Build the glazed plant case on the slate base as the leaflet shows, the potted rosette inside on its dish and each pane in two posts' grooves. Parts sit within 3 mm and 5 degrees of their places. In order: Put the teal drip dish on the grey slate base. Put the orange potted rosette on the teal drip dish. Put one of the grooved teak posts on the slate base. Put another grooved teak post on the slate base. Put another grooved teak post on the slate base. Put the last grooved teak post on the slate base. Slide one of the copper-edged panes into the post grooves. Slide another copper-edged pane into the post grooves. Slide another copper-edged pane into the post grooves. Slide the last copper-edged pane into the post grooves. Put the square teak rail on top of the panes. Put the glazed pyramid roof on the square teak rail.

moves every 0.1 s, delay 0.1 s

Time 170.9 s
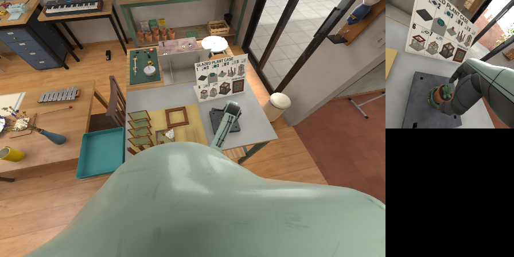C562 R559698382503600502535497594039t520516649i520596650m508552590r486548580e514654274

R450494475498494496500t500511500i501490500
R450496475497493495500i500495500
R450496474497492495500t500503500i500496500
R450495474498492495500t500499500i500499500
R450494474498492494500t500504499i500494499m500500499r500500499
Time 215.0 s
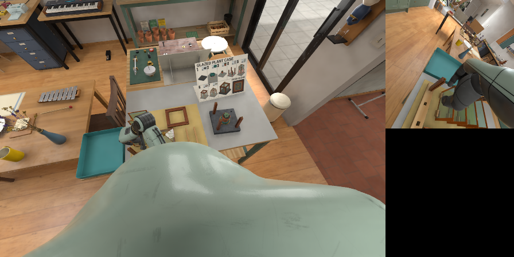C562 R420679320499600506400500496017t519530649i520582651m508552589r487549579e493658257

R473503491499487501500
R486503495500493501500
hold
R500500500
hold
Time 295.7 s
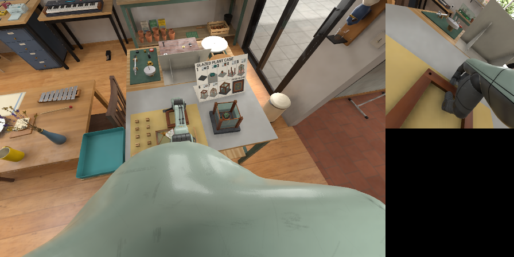C562 R469728413500600501479499598010t522535628i524575630m508553576r487550568e492640304

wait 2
R500499499t501508497i502492497
R500496499t501509496i502490496
R500492500t501510496
R500490500i501489495
R500489500
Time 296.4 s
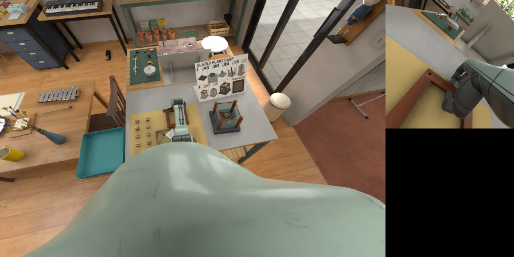C562 R470726412500600501479499598010t523535629i524575631m508554576r487551568e492641302

R500488500
R500488500
R500489500
R500492500
hold
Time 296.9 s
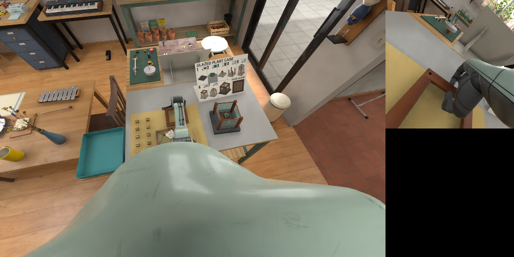C562 R470720412500600501479499598010t523535629i524575630m508554576r487551568e493643300

hold
hold
R506486501
R514471502
R524464502499500500500
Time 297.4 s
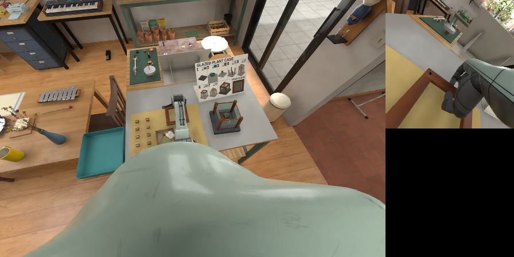C562 R471715412500600502479498598010t523535629i524575630m508554576r487551568e493643299

R532464501
R537465501
R539468501
R541471500
R543473499499501499500
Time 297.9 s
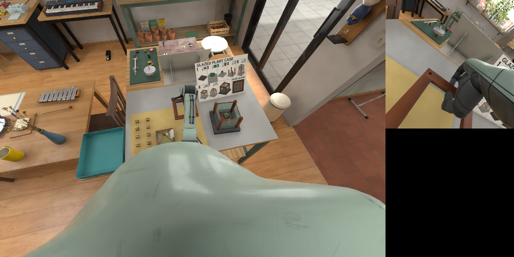C562 R492695413500600501479499598010t523535629i524575630m508554576r487551568e502644298

R545475499
R546476498
R546479497
R546481496499501500500
R547483495
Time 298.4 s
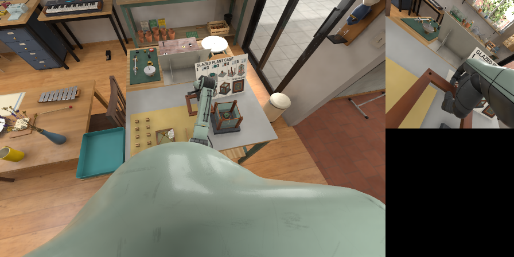C562 R514684412500600501480499598010t523535629i524575630m508554576r487551568e509643299

R548486494499501500500
R548489494
R548492493498501499500
R549496491498502499500
R548500490499502500500
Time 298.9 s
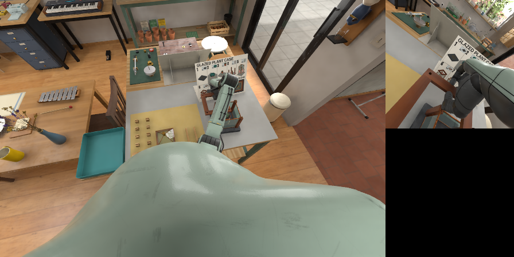C562 R544678407500600499482501598010t523535629i524575630m508554576r487551568e523639301

R545507490
R541512491499502499500
R529517492
R516518495
R505511498
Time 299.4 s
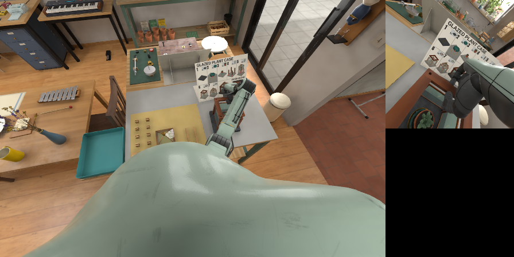C562 R562684403500600498485502599010t523535629i524575630m508554576r487551568e530638300

R501503499
hold
hold
R500502500500500501500
R499503500
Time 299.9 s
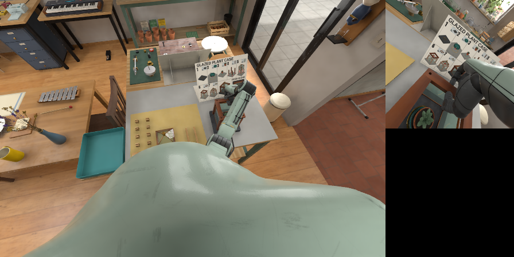C562 R563686403501600498485502599010t523535629i524575630m508554576r487551568e531638300

R500503500
R500504500
R500505500
R500504500
R500502500501500500500
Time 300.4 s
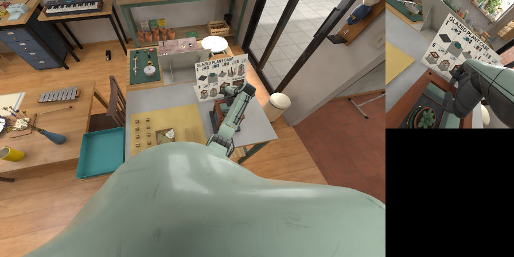C562 R563689403500600498484501599010t523535629i524575630m508554576r487551568e531638300

hold
hold
hold
R499502500
R499505500499499500500
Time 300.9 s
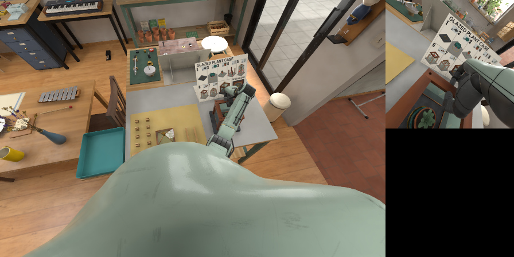C562 R563690403500600500485500599010t523535629i524575630m508554576r487551568e531638299

Rt499510496i502489495
hold
R500501499
hold
Rt500508497i502491496
Rt500503499i501497499
Rt500499500i500501500
hold
Rt500499500
Rt500499500i500501500
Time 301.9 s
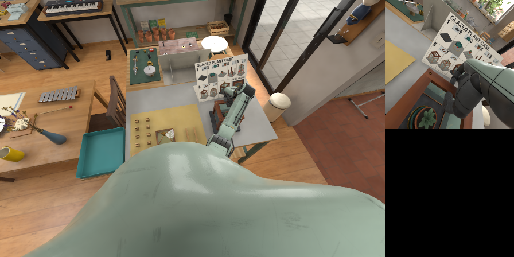C562 R563690403500600499484501599012t523534629i524577631m508554576r487551568e531638300

Rt500496501i499503500
Rt500492501i499508500m500499504r500499503
Rt500492501i499509500m500498508r500498507
Rt500497499i500505500m500498509r500497508
Rm500499508r500499507
R500500500m500500506r500499505
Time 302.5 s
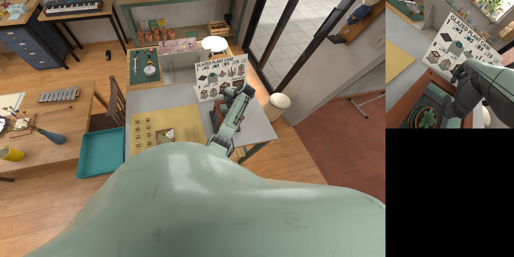C562 R563691403500600499484501599023t522526629i523586631m508552584r487548575e531638300

R500499500
R500493500r500500502
R500487500
R500483500m500500501
R500482500
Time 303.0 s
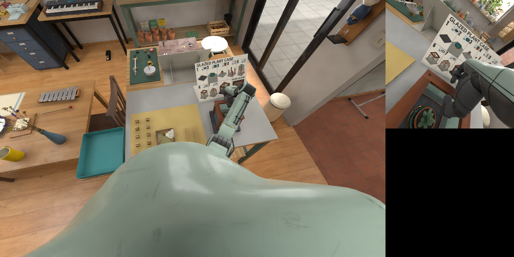C562 R563688403500600499484501599023t522527629i523586631m508552589r487548579e531638300

R500486500
R500490500
hold
R500498500
hold
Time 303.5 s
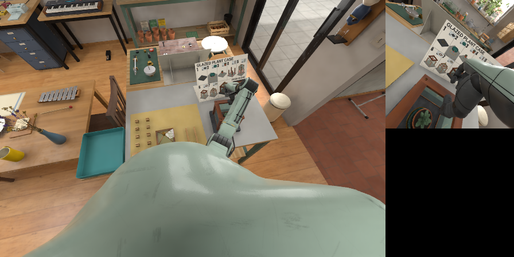C562 R563681403500600499484501599022t522527629i523586631m508552590r487548580e531637300

hold
Ri499500500
Rt500498504i499504506m500500504
Rt500488515i501517516m499502523
Rt500474520i503530518m498526549
Rt499467513i505532510m500564552
Rt497473504i506517503m501562533
